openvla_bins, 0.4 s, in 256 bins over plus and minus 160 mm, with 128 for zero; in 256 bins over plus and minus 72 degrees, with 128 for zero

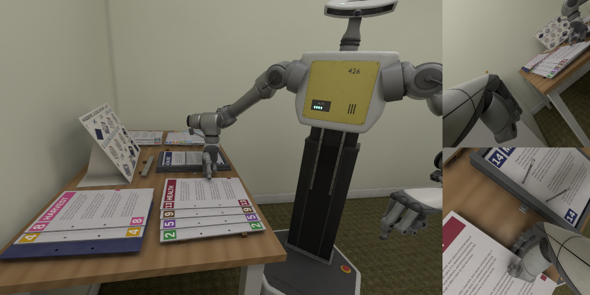R -52 126 893, 8 88 -47, -14 47 87, 22, tips 15 31 134, 26 70 136, 7 68 134, -11 43 71. L 357 190 472, -42 87 25, 90 38 20, 0, tips 22 -48 87, 19 -51 134, 6 -47 80, -11 -43 72. Base. Camera 1180, 6 -95 -31

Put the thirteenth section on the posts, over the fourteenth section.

131 125 111 125 128 128 31 129 131 128 128 124 128 128 122 128 128 128 128 128 128 128 128 128 128 0 128 128 128 128 128 128 128 128 128 128 128 128 128 128 128
